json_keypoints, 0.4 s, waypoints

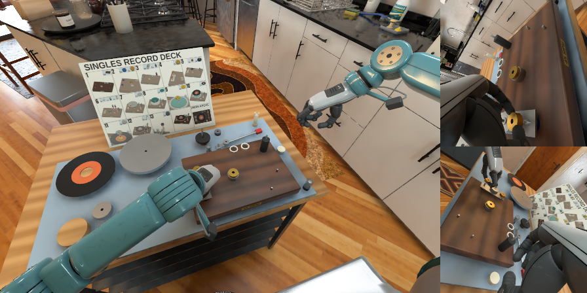R 457 -408 172, -1 0 -100, 43 90 0, 10, tips 17 29 106, 18 64 108, 6 43 74. L 405 -57 83, 21 17 -96, -64 77 0, 10, tips 18 -29 107, 18 -64 108, 6 -45 63. Base. Head -18 49. Camera 143 -24 561, 63 -20 -75, -30 -95 0
{"right": {"points": [457.9, -408.0, 292.0, 451.0, -421.7, 172.0, 463.6, -394.8, 171.9], "thumb": [17.3, 29.2, 106.5], "index": [17.7, 64.4, 107.7], "middle": [6.2, 43.3, 74.4]}, "left": {"points": [379.5, -77.7, 198.2, 395.0, -45.1, 82.8, 414.5, -68.5, 82.8], "thumb": [17.8, -28.9, 106.8], "index": [18.3, -63.8, 107.7], "middle": [6.4, -44.9, 62.8]}, "base": [0.0, 0.0, 0.000], "head": [-0.310, 0.848]}

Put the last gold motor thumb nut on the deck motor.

{"right": {"points": [457.9, -408.0, 292.0, 451.0, -421.6, 172.1, 463.6, -394.8, 172.0], "thumb": [17.2, 29.3, 106.5], "index": [17.6, 64.1, 107.6], "middle": [6.1, 43.4, 74.0]}, "left": {"points": [375.2, -82.0, 191.5, 396.1, -50.3, 77.3, 408.9, -65.7, 77.1], "thumb": [18.3, -36.0, 103.6], "index": [19.6, -54.9, 103.6], "middle": [6.5, -44.7, 62.5]}, "base": [0.0, 0.1, 0.000]}
